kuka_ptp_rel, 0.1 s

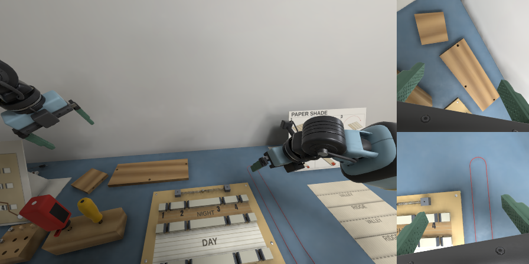R joints 92 68 -67 130 -109 85 52, 449 -290 183, 42 5 -91, 14 -99 0, 110. L joints 99 55 -51 98 -104 104 80, 542 359 306, 37 -3 -93, 64 -71 28, 110. Torso joints 469. Base. Camera 159 -9 546, 82 -8 -57, -10 -99 0

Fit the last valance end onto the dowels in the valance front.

L: PTP_REL {A1 0.04, A2 -0.75, A3 -0.13, A4 -2.50, A5 -0.63, A6 -0.08, A7 2.02}
